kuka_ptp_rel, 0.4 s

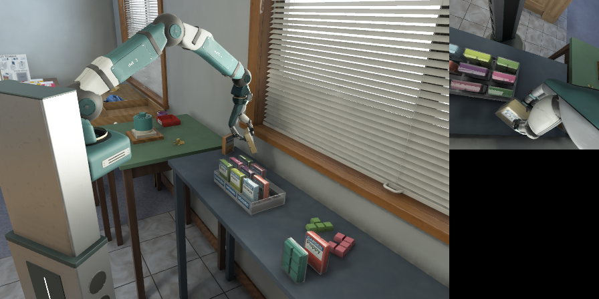R joints 27 51 75 54 -139, 590 -310 174, 23 -56 -80, -30 74 -60, 19, tips 15 29 124, 21 64 126, 4 64 125. Torso joints 777. Base. Camera -582 -727 643, 84 37 -39, 41 -91 2

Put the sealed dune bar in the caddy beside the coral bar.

PTP_REL {A1 3.76, A2 -7.40, A3 9.56, A4 -7.18, A5 26.27}
GRIP(4.6)
